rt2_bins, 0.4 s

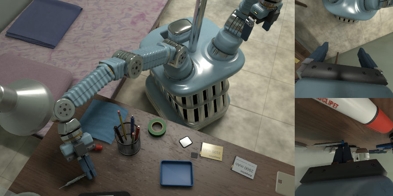R 445 -768 31, 77 0 -64, -9 99 -11, 6. L 312 -26 176, 0 0 -100, 0 100 0, 94. Camera 754 -735 878, -47 26 -84, 50 87 0

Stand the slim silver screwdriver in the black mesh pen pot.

0 128 129 128 128 127 128 237 128 128 128 128 128 128 0
